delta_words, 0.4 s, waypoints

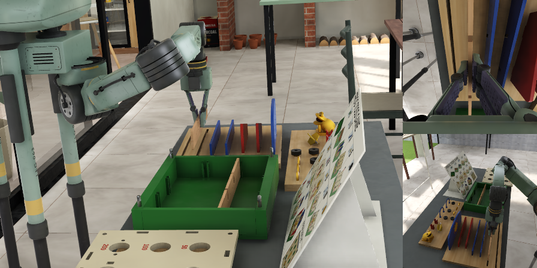R -44 516 1842, 0 100 0, 99 0 -13, 5. Base. Camera 611, -2 29 96, 100 7 0

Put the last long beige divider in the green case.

R left 2 up 29 near 75 tipaway 0 close 5 B500500500
